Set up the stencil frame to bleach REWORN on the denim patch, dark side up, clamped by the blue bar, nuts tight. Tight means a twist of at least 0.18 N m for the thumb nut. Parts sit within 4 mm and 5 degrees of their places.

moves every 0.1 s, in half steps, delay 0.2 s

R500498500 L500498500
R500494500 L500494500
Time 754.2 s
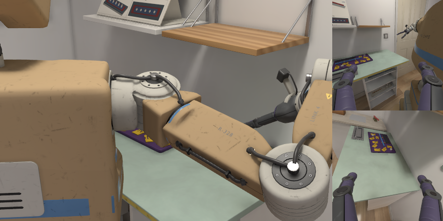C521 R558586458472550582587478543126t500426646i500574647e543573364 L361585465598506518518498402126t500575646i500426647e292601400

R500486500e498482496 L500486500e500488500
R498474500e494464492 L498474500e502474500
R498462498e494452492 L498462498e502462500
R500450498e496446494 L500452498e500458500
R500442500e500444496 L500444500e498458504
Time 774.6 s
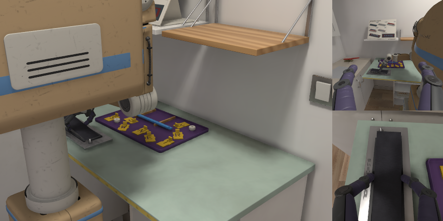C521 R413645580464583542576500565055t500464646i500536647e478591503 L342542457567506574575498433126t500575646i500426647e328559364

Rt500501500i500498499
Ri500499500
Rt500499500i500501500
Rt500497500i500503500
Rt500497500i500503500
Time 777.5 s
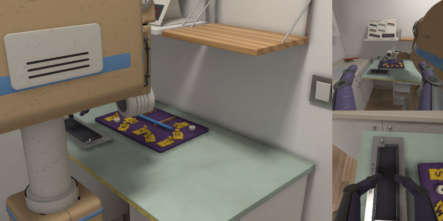C521 R413633580464583542576500565027t500478646i500522647e476591502 L342542457567506574575498433126t500575646i500426647e328559364

Rt500503500
Rt500503501i500497501 B501500499
Rt500501500i500499500 B505504489
R502498500t500501501i500498501 B512511472
Rt500502499i500498499 B520517456
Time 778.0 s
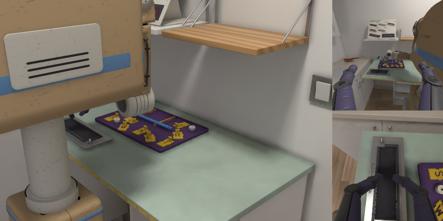C521 R414633580464583542576500564019t500482646i500518646e475591502 L342542458567506574574498433126t500575646i500426647e326559365

Rt500500501i500501500 B524519449
Rt500501500i500499500 B522518452
Rt500499500i500500501 B516513465
B508507482
hold
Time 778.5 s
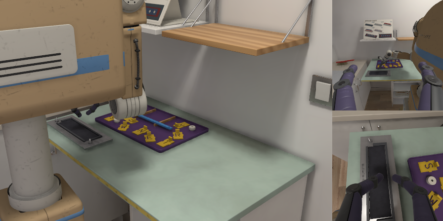C521 R420633584472583547586500552017t500483646i500517646e470591496 L330542474578506563563498422126t500575646i500426647e301559385

hold
hold
hold
hold
hold
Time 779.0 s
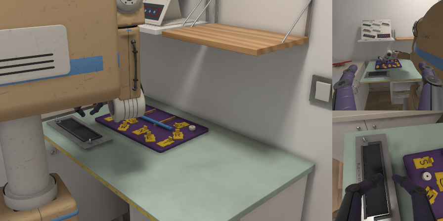C521 R423633583472583548586500550018t500482646i500517647e470591496 L331542475579506561562498421126t500575646i500426647e300559386

Rt500501500
hold
hold
hold
R522498505500496494500
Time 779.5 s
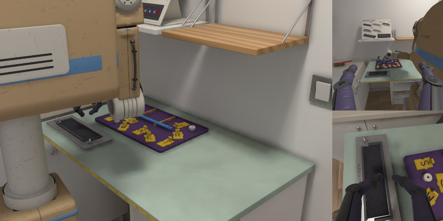C521 R422633584472583548586500550017t500483646i500517647e470591496 L331542475579506561562498421126t500575646i500426647e300559386

R546498512502490490500
R573500517503482484500
R591500519501476480500
R603500518499472478500
R612500514497470478500e470494541
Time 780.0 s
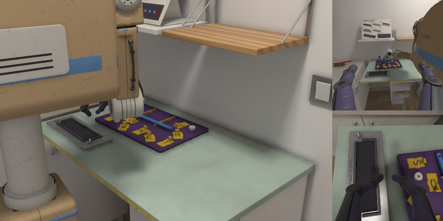C521 R433634586476585547581491558017t500483646i500517647e468591496 L331542475579506561562498421126t500575646i500426647e300559386

R616502508495466480500e464488565
R618502502493464484500e455478588
R614502494490464488500e448464610
R611502488488462490500e466454615
R607502482484458491500e498454604
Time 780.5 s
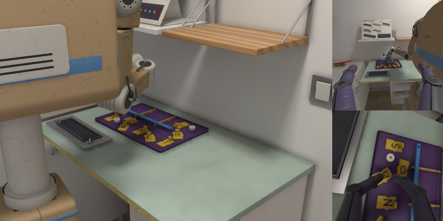C521 R459634589478590539561481577017t500483646i500517647e461588508 L331542475579506562562498421126t500575646i500426647e300559386

R607502478484458495500e539466578
R611502472484458499500e570478555
R609502468484458503500e591488531
R601504468484460505500e604490514
R589508467486464505500
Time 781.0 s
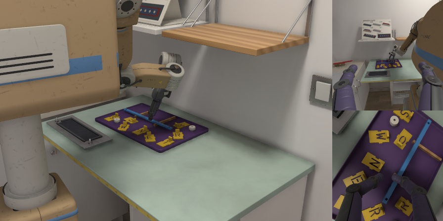C521 R487636584471594520527488595017t500483646i500517647e464579532 L331542475579506562562498421126t500575646i500426647e300559386

R569512473490472506500
R549512480494480504500
R524508489498490502500
R508500494
hold
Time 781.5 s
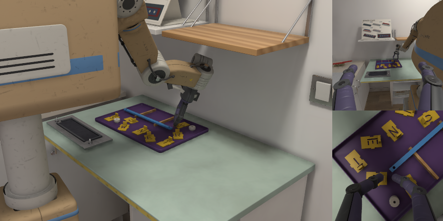C521 R508640576462593500498499600017t500483646i500517647e489575533 L331542475579506561562498421126t500575646i500426647e300559386

hold
hold
R502498498500500500500
R502502498
R500510498
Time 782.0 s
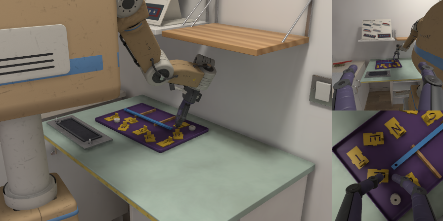C521 R509640576462593499497500600017t500483646i500517647e490575532 L331542475579506561562498421126t500575646i500426647e300559386

R500518496
R500524496
R502522496
R502516498
R500508498
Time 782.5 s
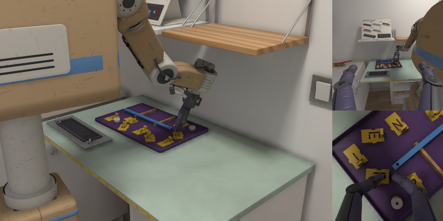C521 R509645575462593499497500600017t500483646i500517647e494576530 L331542475579506561562498421126t500575646i500426647e300559386

hold
hold
hold
Rt500505500i500494500
hold
Rt500505500i500494500
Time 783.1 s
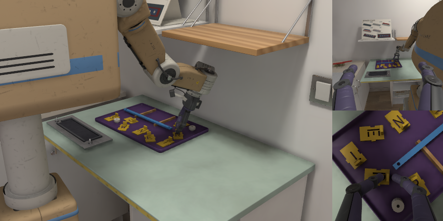C521 R509647575462593499497500600016t500483646i500516647e494576529 L331542475579506561562498421126t500575646i500426647e300559386

Rt500505500i500494500
Rt500505500i500494500
Rt500501500i500498499
Rt500503498i500494497
Rt500506496i500489494
Rt500509496i500486494
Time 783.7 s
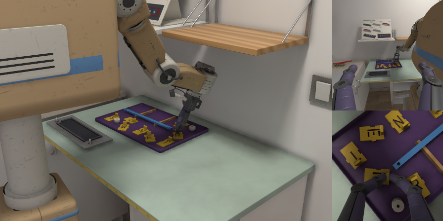C521 R509647575462593499497500600003t500490647i500510647e494576529 L331542475579506561562498421126t500575646i500426647e300559386

Ri500487494
Rt500508497
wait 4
R498496498
hold
hold
hold
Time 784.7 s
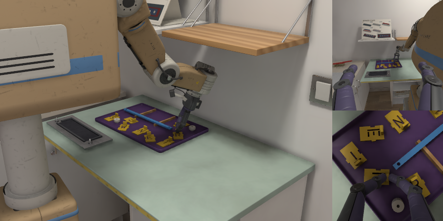C521 R509647575462593499497500600001t500491646i500508646e494576529 L331542475579506561562498421126t500575646i500426647e300559386

R500492498
R502484498
R500474498
R496468500
R484470507500504500500
R465476517498508500500
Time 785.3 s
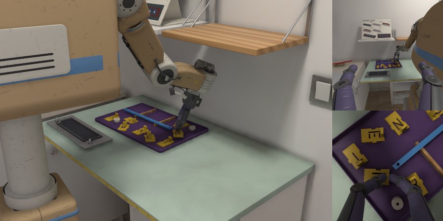C521 R509644575462593499497500600001t500491646i500508646e492576530 L331542475579506561562498421126t500575646i500426647e300559386

R435482530498514500500
R410486543500520500500
R396488548500524500500
R390490548500526500500
R386494544500528500500
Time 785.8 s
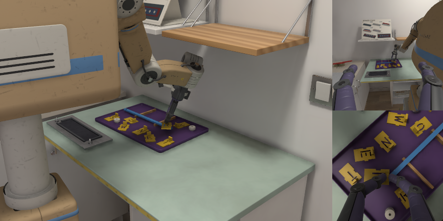C521 R493638583463593503509500600001t500491646i500508646e474577534 L331542475579507561562498421126t500575646i500426647e300559386

R382494542502530502500
R385496536502528502500
R383496534502528502500
R385498530502530500500
R385498526502530500500
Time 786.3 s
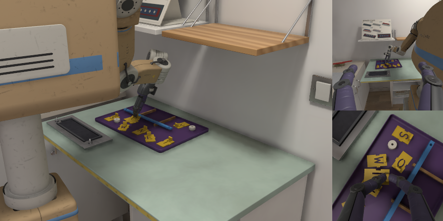C521 R465637594465593511532501595001t500491646i500508646e461579530 L331542475579506561562498421126t500575646i500426647e300559386

R383500520502530502500
R379500516502530502500
R382502510502530500500
R382504506502530500500
R390506500502530502500
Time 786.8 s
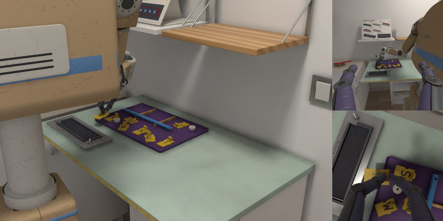C521 R433637601469593520556500583001t500491646i500508646e454582523 L331542475579506561562498421126t500575646i500426647e300559385

R406510497502526502500
R432516495500518500500e485488515
R458518496500512500500
R482512497
hold
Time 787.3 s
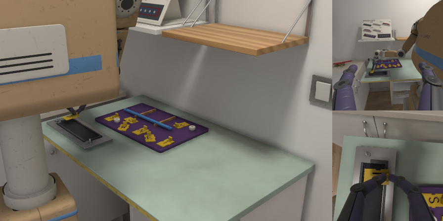C521 R406639602475593527574500567001t500491646i500508646e450580524 L330542475579506561562498421126t500575646i500426647e300559385

hold
hold
hold
R504498500
R506500500
hold
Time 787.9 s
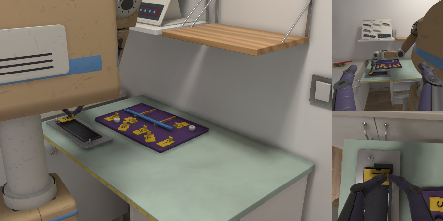C521 R403641601475593528576500565001t500491646i500508646e449580525 L331542475579506561562498421126t500575646i500426647e300559385

hold
hold
R502500500504502492500
R500504498509502484500
R500506498509502484500
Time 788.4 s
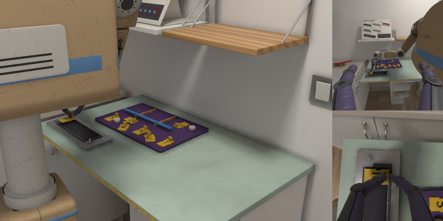C521 R404641602476593528576500565001t500491646i500508646e449580525 L331542475579506561562498421126t500575646i500426647e300559385

R500504498506500490500
hold
hold
hold
R500498496498500500500
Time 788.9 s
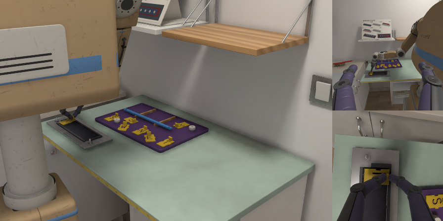C521 R403643602485593534576489565001t500491646i500508646e450579526 L331542475579506561562498421126t500575646i500426647e300559386

R498500496496500502500
R500500500490502504500
R504502502486502505500
R504502502488500506500
R504502500490500504500t500508496i500488495
R502498502
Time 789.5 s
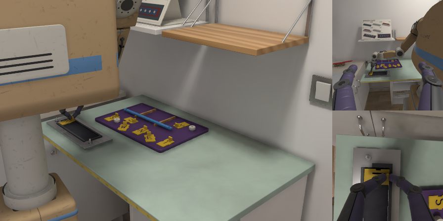C521 R403644602484595528576494564001t500491646i500508646e448577528 L331542475579506562562498421126t500575646i500426647e300559386

R502498502
R500496504
hold
hold
R502498500
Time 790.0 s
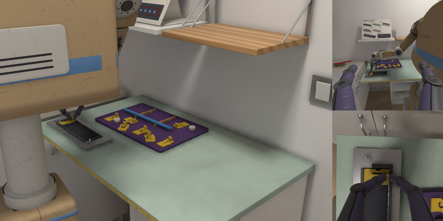C521 R403644602482596523576499565001t500491645i500508647e446575531 L331542475579506561562498421126t500575646i500426647e300559385

hold
hold
Rt500506497i500491496
Rt500502499i500497499
R504496498t500499500i500501500
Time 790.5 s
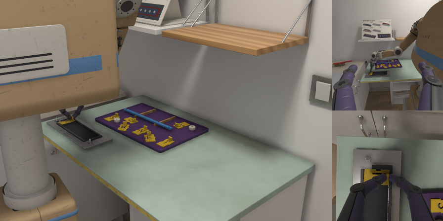C521 R402644603482596523576498565001t500491645i500509647e446575531 L331542475579506561562498421126t500575646i500426647e300559385

Rt500497500i500503500
Rt500496500i500504500
hold
Rt500499500i500503500
R502498498t500499500
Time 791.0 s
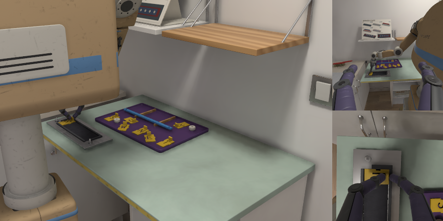C521 R403644603482596523576498565010t500486645i500512647e446575531 L331542475579506561562498421126t500575646i500426647e300559385

hold
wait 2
R504490498
R504482498
R504476498
R506472498t500497501i500502500
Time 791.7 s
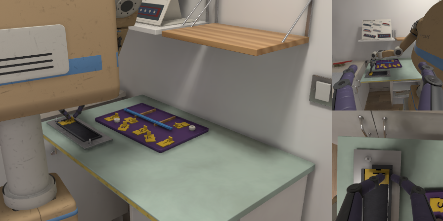C521 R403643602482596523576498565012t500486645i500514647e447576530 L331542475579506561562498421126t500575646i500426647e300559385

R520474491502494500500
R543480482506486496500i500502500
R573486469510476492500
R598490460512470490500
R612494454510464490500
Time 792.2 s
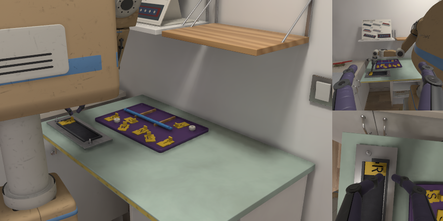C521 R411637599482595526570494571017t500483646i500516647e453582523 L330542475579506561562498421126t500575646i500426647e300559386

R618496454506460490500
R620498454502458488500
R620500454500458488500
R622500452496458490500
R620500452492456490500
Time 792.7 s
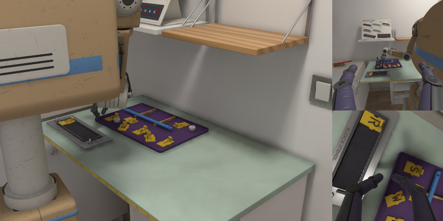C521 R441636587482595526540483590017t500483646i500516647e458588507 L331542475579506561562498421126t500575646i500426647e300559386

R620502450486454491500
R618502452484454493500
R610504456482456497500e510484560
R595506462482460499500
R573510471484470499500
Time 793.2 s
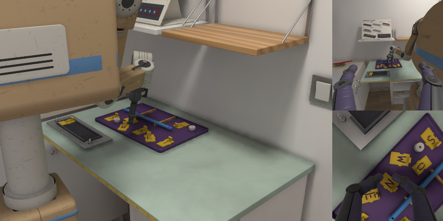C521 R471637575480598509501491600017t500483646i500516647e452585514 L331542475579506561562498421126t500575646i500426647e300559386

R549514480488480500500
R526510489494490500500
R510502496498496500500
hold
hold
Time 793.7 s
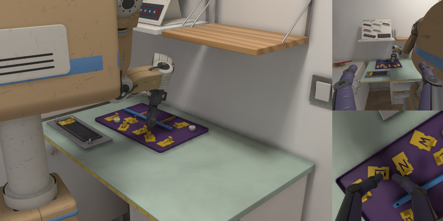C521 R482640570479598497484499599017t500483646i500516647e458584519 L331542475579506561562498421126t500575646i500426647e300559386

hold
hold
R500498498
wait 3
R500508500
R500516498
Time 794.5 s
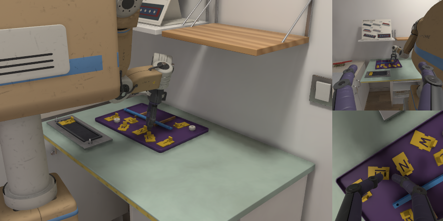C521 R482640570479598497484500599017t500483646i500516647e459584519 L331542475579506561562498421126t500575646i500426647e300559386

R502524498
R502526498
R502520498
R502510498
hold
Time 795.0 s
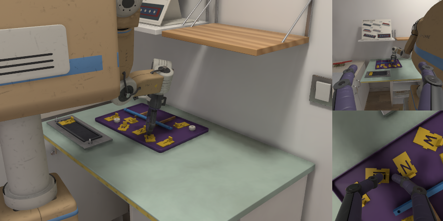C521 R481646570479598497484500599017t500483646i500516647e462586517 L331542475579506561562498421126t500575646i500426647e300559386

R502500500
Rt500506500i500495500
R502498498
Rt500506500i500495500
Rt500506500i500494500
Rt500506500i500495500
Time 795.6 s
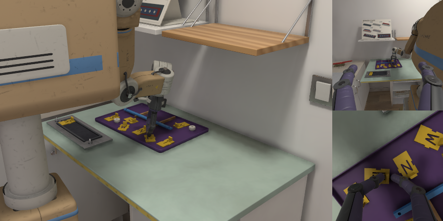C521 R481647570479598497484500599008t500488646i500513647e463586517 L331542475579506561562498421126t500575646i500426647e300559386

Rt500503500i500497500
Rt500504498i500494497
Rt500506496i500489494
Rt500509495i500486493
hold
Rt500509496
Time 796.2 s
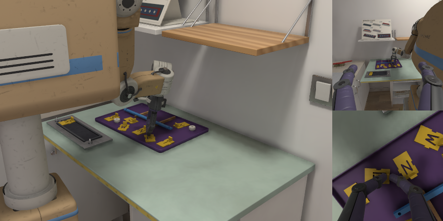C521 R481647570479598497484500599002t500491646i500510647e462586517 L331542475579506561562498421126t500575646i500426647e300559386

hold
hold
R502492498
R502486498
R500476500
R498470500
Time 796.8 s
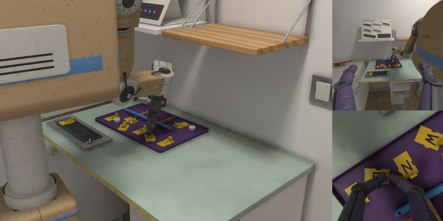C521 R482646570479598497484500599001t500492646i500509646e462586517 L331542475579506561562498421126t500575646i500426647e300559386

R486470503500506500500
R468472511498514500500
R441480520498524500500
R419486527500534500500
R403490532500540500500
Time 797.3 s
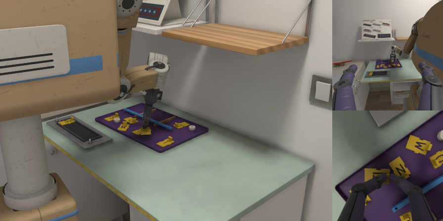C521 R474639572479598499494500600001t500492646i500509646e455585518 L331542475579506561562498421126t500575646i500426647e300559386

R395492536500544500500
R395494536502544500500
R397496536502544502500
R395498536502544502500
R397498536502544502500
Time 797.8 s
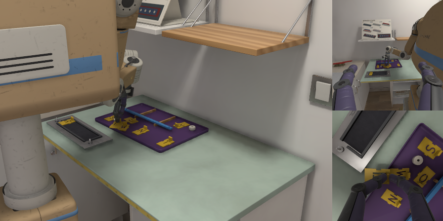C521 R446637582481598506532500595001t500492646i500509646e453586513 L331542475579506561562498421126t500575646i500426647e300559386

R393500536502544502500
R399502534502542502500
R405504532502542502500
R419506529502536502500
R441512522502526502500
